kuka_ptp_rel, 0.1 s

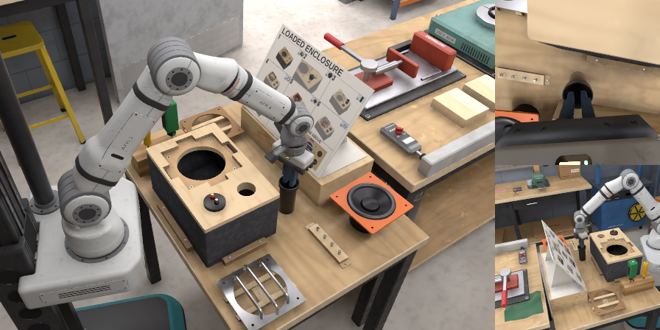R joints -7 33 99 0 49 152, 604 64 125, 0 0 -100, -58 82 0, 12. Torso joints 478. Base. Camera 249 -859 1143, 17 69 -70, 98 -22 2

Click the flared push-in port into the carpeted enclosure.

PTP_REL {A1 -0.03, A2 0.41, A3 0.13, A4 0.00, A5 -0.53, A6 0.03}
